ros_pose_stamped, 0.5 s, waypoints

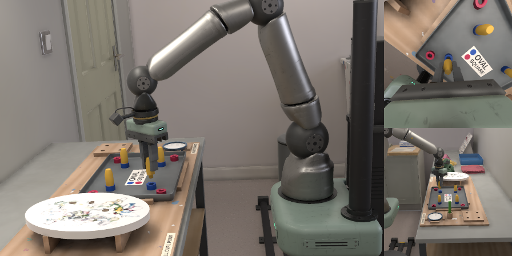R 462 117 903, 0 0 -100, 77 -64 0, 20. Base. Camera 226 1272 1317, 10 -96 -26, -99 -8 -7
pose: {position: {x: 0.4623, y: 0.1174, z: 0.9030}, orientation: {x: -0.906, y: -0.423, z: 0.000, w: 0.000}}
gripper: {position: 0.0204}
base: {forward: 0.0000, left: 0.0000, turn_left: 0.000}

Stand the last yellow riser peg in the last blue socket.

pose: {position: {x: 0.4632, y: 0.1166, z: 0.8946}, orientation: {x: -0.906, y: -0.423, z: 0.000, w: 0.000}}
gripper: {position: 0.0005}
